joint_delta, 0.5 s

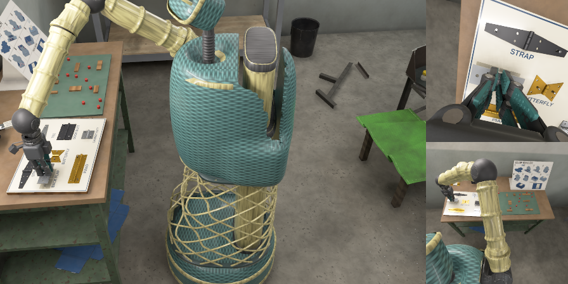R joints 131 -11 49 92 -38 -53 64, 636 266 64, 0 -1 -100, 7 -100 1, 8. Torso joints 501. Base. Camera -41 1354 1208, 4 -74 -67, -100 -5 0

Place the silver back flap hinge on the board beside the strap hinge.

R495496494501499510500492
